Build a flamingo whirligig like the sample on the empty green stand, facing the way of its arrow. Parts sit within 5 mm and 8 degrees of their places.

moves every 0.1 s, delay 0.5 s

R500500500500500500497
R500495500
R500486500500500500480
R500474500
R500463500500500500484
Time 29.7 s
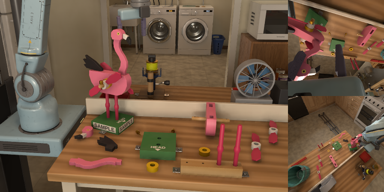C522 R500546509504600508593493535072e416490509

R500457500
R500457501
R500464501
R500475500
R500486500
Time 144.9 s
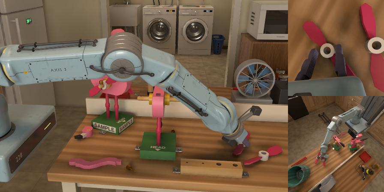C522 R585627457561571535549500413037e488544424

hold
hold
hold
hold
hold
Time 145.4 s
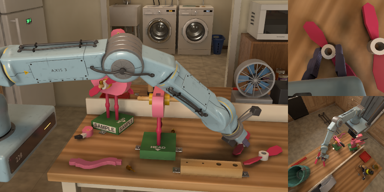C522 R585627458561571535549500413029e488544425

hold
hold
hold
hold
hold
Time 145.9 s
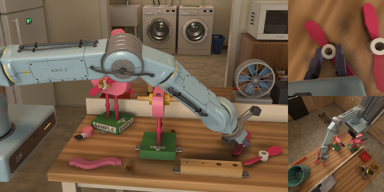C522 R585627458561571535550500413028e488544425

hold
hold
R500489499
R497477499502499502500
R486470499506498511500e495472494
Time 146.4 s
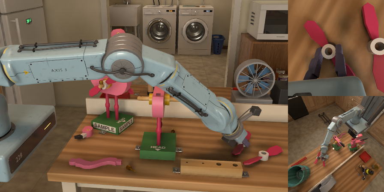C522 R585627458561571535550500413028e488544425

R476468498511496521500e494473490
R469470496512495527500e494478490
R466475494511496528500e497485493
R465476495510496529500e497490496
R464477495508496529500e499495498
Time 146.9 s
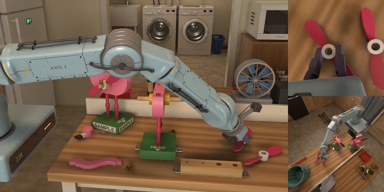C522 R584622458560571536550501413028e487540425

R464477495507496530500e500501497
R464478495506495530500e501508493
R463479494504495531500e502513490
R463480493503495531500e503516490
R464481494502495531500e503519492
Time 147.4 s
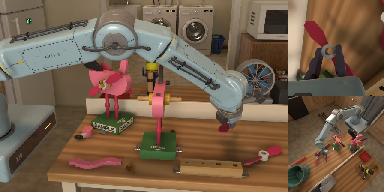C522 R568607456522581555546541421028e485529420

R466484494500494530500e504523494
R469486494499494528500e505523497
R475490494499494524500
R482494496499495519500
R491498499499498510500
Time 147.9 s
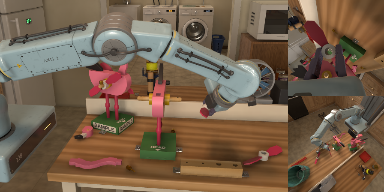C522 R548595453473573562521568430028e485532416

hold
hold
hold
hold
hold
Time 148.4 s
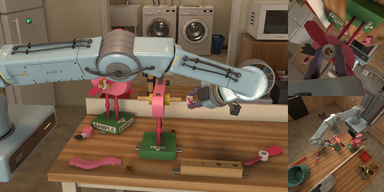C522 R534588450437552557495571430028e487542416

hold
hold
hold
hold
R498500501
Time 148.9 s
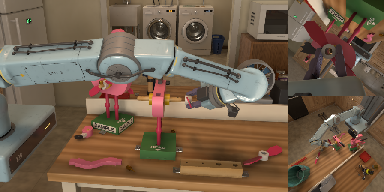C522 R533588450436551557493571429028e487542416

R495499502
R494499502
R495499501
R495500500
R495499500
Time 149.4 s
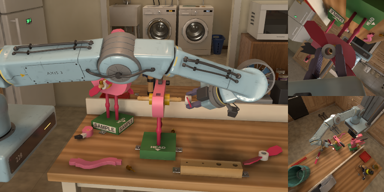C522 R533588450436551557493571430028e487542416

R494500500
R494501501
R495500501
R495500500
R495501500
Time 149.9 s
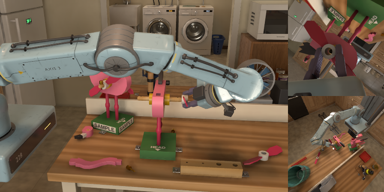C522 R530588451436551557493571430028e486537414

R495500500
R494500501
R494500501
R495500500
R495500500
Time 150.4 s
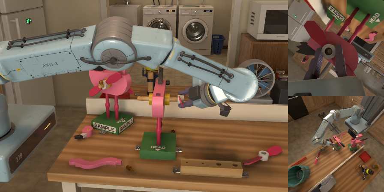C522 R527588451436551557494571429028e485533412

R494499501
R494500501
R495500500e498497495
R495501500
hold
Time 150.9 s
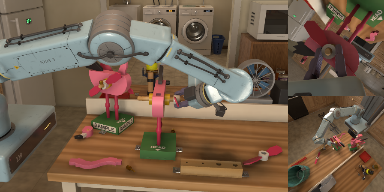C522 R524588452436551557493571430028e483529411

R501500500
hold
hold
hold
hold
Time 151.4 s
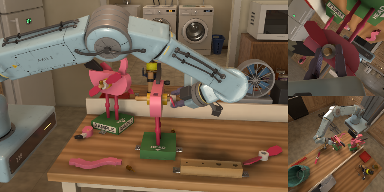C522 R521588452436551557493571430028e482527409

hold
hold
R499500500
R498500500
R496500500
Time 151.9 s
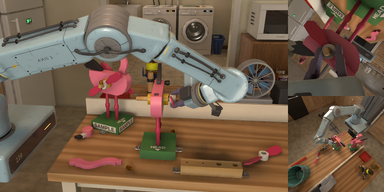C522 R522588452436551557493571430028e482527409

R496500500
R496500500
hold
hold
R502500500
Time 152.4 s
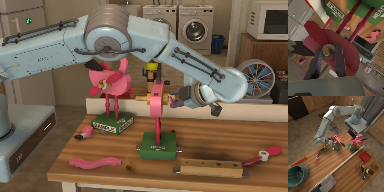C522 R521588452436551557493571430028e482526409

R504500500
R504500500
R503500500
hold
hold
